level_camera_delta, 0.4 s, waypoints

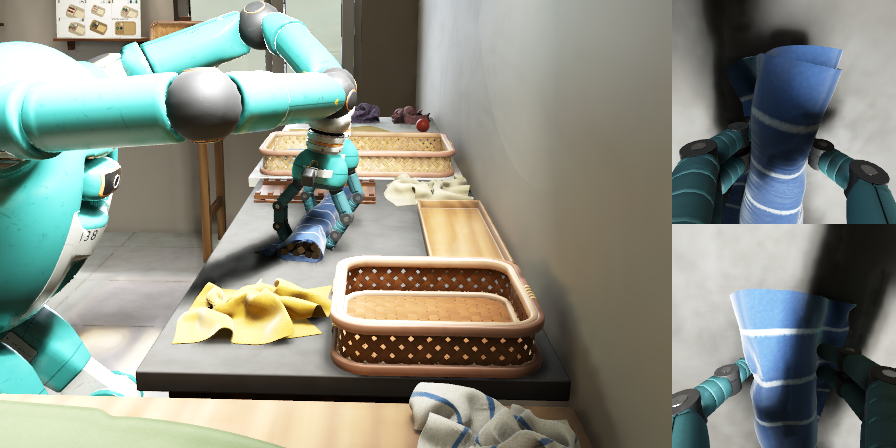R -44 367 1212, -17 99 3, -97 -17 20, 58, tips 0 -37 145, 12 39 147, -12 39 146. L -7 374 1359, -3 100 0, 98 2 -18, 24, tips 0 20 146, 12 -21 147, -12 -21 147. Base. Camera 391, 0 27 96, 100 0 0

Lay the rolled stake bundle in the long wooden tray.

R501506500497502487511t500491500i500504500m500504500 L500502500500500500498t500498500i500502500m500501500 B500500500
